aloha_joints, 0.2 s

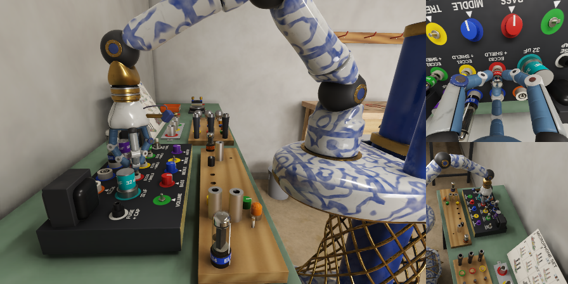R joints -22 44 -21 79 17 61 -56, 600 87 102, -1 0 -100, 58 82 -1, 19, tips 0 -17 145, 16 9 146, -16 8 146. Torso joints 555. Base. Camera 435 577 318, -5 -95 -32, -100 5 1
[-0.392, 0.767, -0.371, 1.378, 0.289, 1.057, -0.982, 0.14, 0.000, -0.017, 0.145, 0.016, 0.009, 0.146, -0.016, 0.008, 0.146, 0.555, 0.000, 0.000, 0.000]

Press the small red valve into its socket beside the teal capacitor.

[-0.392, 0.768, -0.370, 1.377, 0.289, 1.056, -0.982, 0.13, 0.000, -0.017, 0.145, 0.015, 0.009, 0.145, -0.015, 0.008, 0.146, 0.555, 0.000, 0.000, 0.000]
